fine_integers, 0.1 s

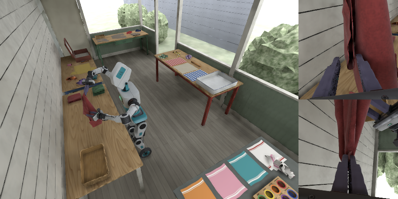R 509 -18 591, 50 73 -47, -82 57 0, 3. L 545 47 364, 61 -77 -21, -78 -62 0, 36. Base. Camera 389 1420 1506, -31 -71 -64, -90 44 -5
50902,-1802,59087,-9815,18705,5915,318,54492,4717,36420,18840,-9070,15176,3630,0,0,0

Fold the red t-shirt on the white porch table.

50897,-1806,59106,-9808,18698,5916,560,54489,4716,36425,18840,-9071,15178,2730,1,-2,-2
